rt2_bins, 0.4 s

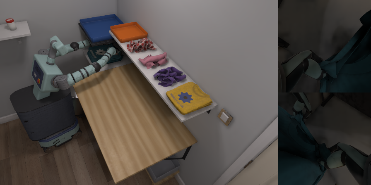R 859 -33 66, 33 11 -94, 89 30 35, 0, tips 23 37 103, 19 51 106, 3 42 103. L 888 170 63, 24 0 -97, -97 0 -24, 1, tips 6 -32 103, 18 -42 105, 5 -48 106. Base. Camera -131 -1524 1330, 46 52 -72, 79 -61 7

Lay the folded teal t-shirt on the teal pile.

0 131 129 133 130 122 125 116 124 86 140 129 160 136 128 153 132 131 129 136 128 119 127 125 126 168 140 130 92 137 127 103 133 128 128 128
